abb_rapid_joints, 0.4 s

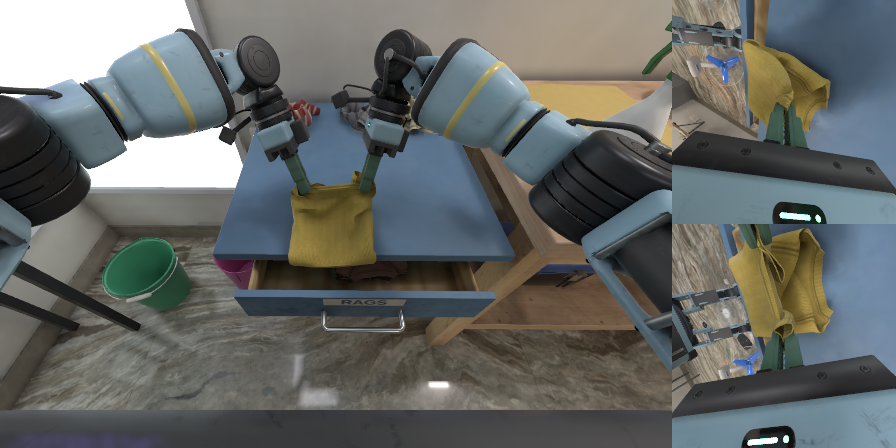R joints 114 10 -74 52 -79 104 -42, 579 -56 219, -37 23 -90, 92 0 -38, 5. L joints 122 15 -95 57 124 -90 -46, 577 62 218, -37 -35 -86, 92 0 -39, 4. Torso joints 356. Base. Head 0 52. Camera 207 0 570, 62 0 -79, 0 -100 0
T_ROB_R: MoveAbsJ [113.7,9.8,-74.0,52.0,-79.0,104.2,-42.0], vmax, fine, tool0;
T_ROB_R: g_MoveTo 4.8;
T_ROB_L: MoveAbsJ [122.1,15.5,-95.0,56.6,123.8,-90.2,-45.8], vmax, fine, tool0;
T_ROB_L: g_MoveTo 4.1;
Set_torso [355.6];
Set_base [0.0,0.0,0.0];
Set_head [0.0,51.9];

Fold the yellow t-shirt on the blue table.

T_ROB_R: MoveAbsJ [112.7,5.4,-75.2,41.3,-79.9,104.5,-48.5], vmax, fine, tool0;
T_ROB_R: g_MoveTo 0.0;
T_ROB_L: MoveAbsJ [119.0,11.2,-95.0,46.8,123.2,-92.8,-50.3], vmax, fine, tool0;
T_ROB_L: g_MoveTo 0.0;
